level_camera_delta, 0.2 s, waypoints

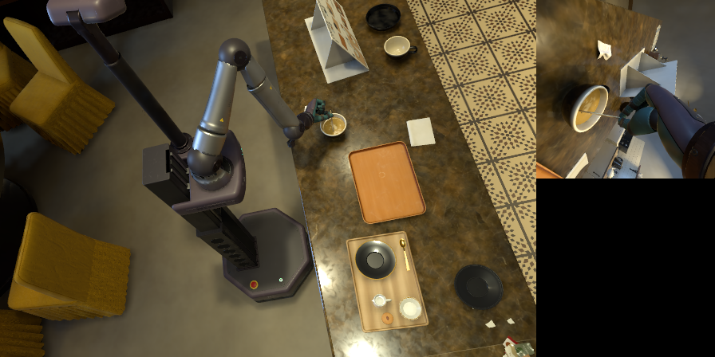R -58 1396 923, 81 56 19, -32 14 94, 0, tips 15 38 125, 17 51 125, 6 45 65, -10 41 58, -22 41 52. Base. Camera 1532, -19 89 42, 98 21 0

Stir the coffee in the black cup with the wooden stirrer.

R480500540499500500501t501508498i501494497m500500500r500499501l501499501 B500500500
